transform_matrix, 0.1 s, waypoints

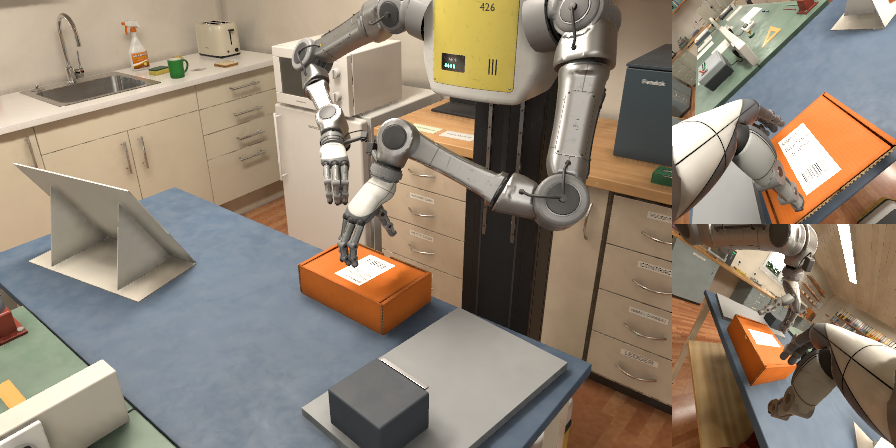R 377 -203 980, 29 28 -91, 66 63 41, 66, tips 12 9 134, 25 92 135, 6 92 135, -12 93 131. L 515 3 982, -17 1 -99, -97 16 17, 104, tips 9 10 133, 25 -113 134, 7 -114 135, -12 -112 131. Base. Camera 1350 741 1592, -63 -63 -45, -68 73 -6
right matrix: -0.688 0.663 0.294 0.377 0.725 0.629 0.280 -0.203 0.000 0.406 -0.914 0.980; gripper: 0.066; thumb: 0.012 0.009 0.134; index: 0.025 0.092 0.135; middle: 0.006 0.092 0.135; ring: -0.012 0.093 0.131
left matrix: -0.159 -0.972 -0.172 0.515 -0.987 0.159 0.013 0.003 0.015 0.172 -0.985 0.982; gripper: 0.104; thumb: 0.009 0.010 0.133; index: 0.025 -0.113 0.134; middle: 0.007 -0.114 0.135; ring: -0.012 -0.112 0.131
base: 0.000 0.000 0.000

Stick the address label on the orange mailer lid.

right matrix: -0.689 0.661 0.296 0.377 0.725 0.627 0.287 -0.202 0.004 0.413 -0.911 0.980; thumb: 0.011 0.009 0.133; ring: -0.012 0.094 0.131
left matrix: -0.383 -0.918 -0.098 0.499 -0.923 0.386 -0.005 0.041 0.042 0.089 -0.995 0.998; thumb: 0.009 0.011 0.133; index: 0.025 -0.114 0.134; middle: 0.007 -0.113 0.135; ring: -0.012 -0.113 0.131
